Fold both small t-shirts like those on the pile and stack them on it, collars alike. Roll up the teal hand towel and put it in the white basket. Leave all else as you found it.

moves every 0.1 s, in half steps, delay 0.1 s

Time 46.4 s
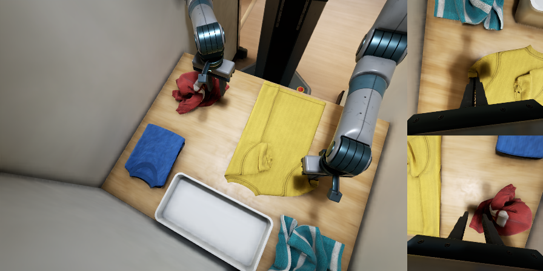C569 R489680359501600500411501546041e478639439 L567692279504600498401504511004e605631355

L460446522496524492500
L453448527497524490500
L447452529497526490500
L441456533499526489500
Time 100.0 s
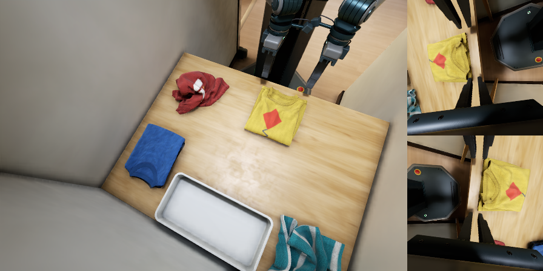C569 R536688379489596474454472416016e519635477 L576686362479593469541537583016e652629441

R406496526524498486500e504504488
R416492526520496485500e504504488
R433490524515496487500e505504491
R452490519510498490500e503502492
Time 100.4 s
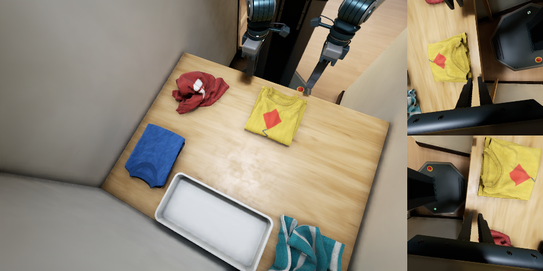C569 R522688382497599486454486413016e519635475 L576686362479593469541537583016e652629441

R473492512507498495500e502500494
R485494506e502500497
hold
hold
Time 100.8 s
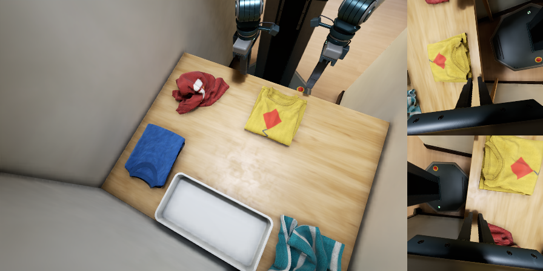C569 R518686384500599490454491412016e520635474 L576686362479593469541537583016e652629441

hold
R500500500 L498500499502498501500
L497500498502496501505
L492500494504490501500
L489500491506486502509
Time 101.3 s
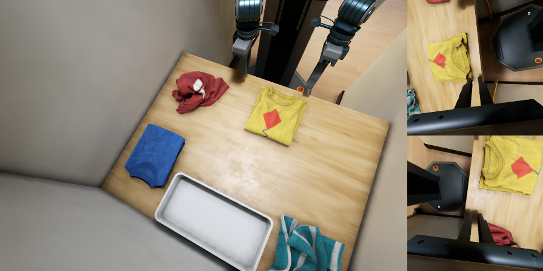C569 R517686384500599490454491412016e520636474 L576686362478593469540537584021e652629441

L484500488508480503500
L480500487510476503507
L477500484512470504500
L474502482515466504508
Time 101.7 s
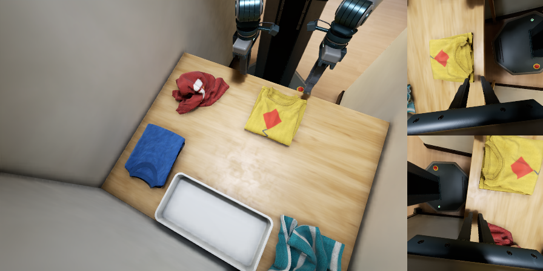C569 R517686384500599490454491412016e520636474 L574687360480594471530534589034e646631441

L472502478516462505500
L469502478518458506509
L467502477519454505500
L466502476518454504510
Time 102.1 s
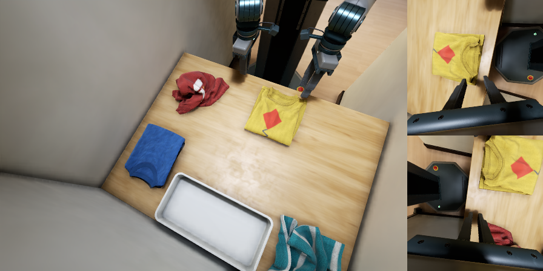C569 R517686384500599490454491412016e520636474 L570687357483595475511527596051e634634440

L466502476518452504500
L464502474516452502508e404510476
L467504474516452502500e422512464
L467502474516454502500e443514453
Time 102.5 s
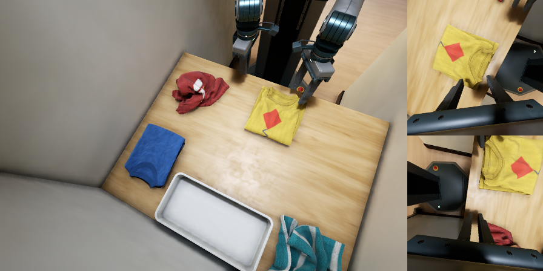C569 R517686384500599490454491412016e520635474 L565688353486597480489518598069e618636438

L476502482512466501500e478516450
Le511514453
L495500496e536514457
L497500498503492500510e534510460
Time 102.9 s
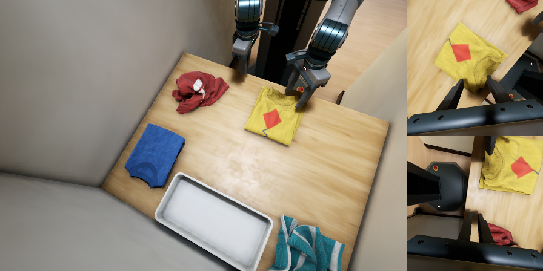C569 R517686384500599490454491412016e520636474 L560688350489598484469511594069e613638431

L489500491506482499500
L481502488508472499500
L481500488507476501500e477506472
Le507508465
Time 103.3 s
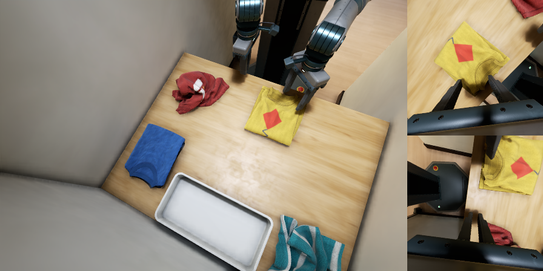C569 R517686384500599490454491412016e520635474 L559688348491599486460509591079e614639426

Le535510459
L495500493503490500509
L487502487507478501500
L480504487508472499500
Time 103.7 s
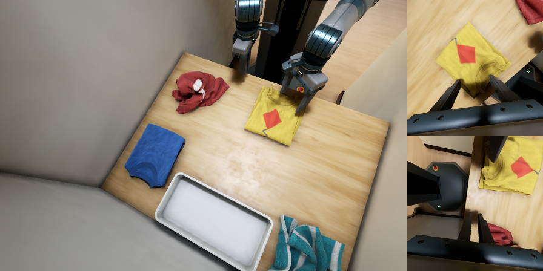C569 R517686384500599490454491412016e520635474 L558688347492599487455508589088e616641421

L483502489507478501500e473502479
Le508506471
L497500498500494500508e528508464
L493500492503486500500e497504475
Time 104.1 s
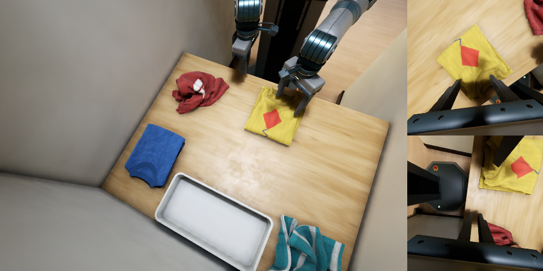C569 R517687384500599490454491412016e520635474 L555689346493599490445505584088e611641417

L483502486507472498509e455498485
L474504482511460499500e427494489
L468506480512454497507e429494477
L469506478511456496500e447498464
